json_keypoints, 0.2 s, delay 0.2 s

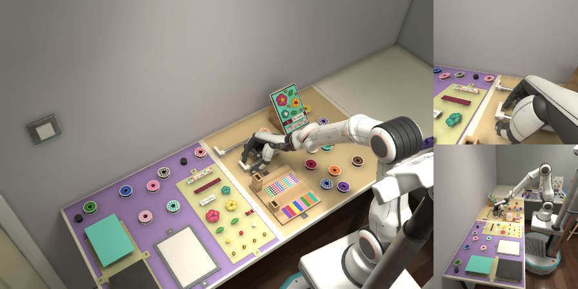R 584 159 830, -3 53 -85, 100 7 1, 21, tips 22 37 176, 22 97 178, 9 61 105, -14 57 93, -31 56 84. Base. Camera -270 696 2147, 58 -27 -77, -43 -90 0
{"arm": {"points": [588.0, 95.2, 931.6, 563.9, 157.4, 829.8, 604.4, 160.5, 830.2], "thumb": [21.8, 37.1, 176.4], "index": [21.7, 96.8, 178.0], "middle": [8.8, 61.4, 105.2], "ring": [-14.0, 57.1, 93.4], "little": [-30.6, 55.7, 84.3]}, "base": [0.0, 0.0, 0.000]}

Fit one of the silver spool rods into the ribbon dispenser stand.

{"arm": {"points": [587.2, 97.8, 922.5, 567.1, 160.2, 820.7, 600.0, 162.6, 821.1], "thumb": [21.5, 41.8, 176.4], "index": [21.8, 89.1, 178.1], "middle": [8.6, 61.7, 105.9], "ring": [-14.2, 57.5, 93.5], "little": [-30.3, 55.8, 84.3]}}
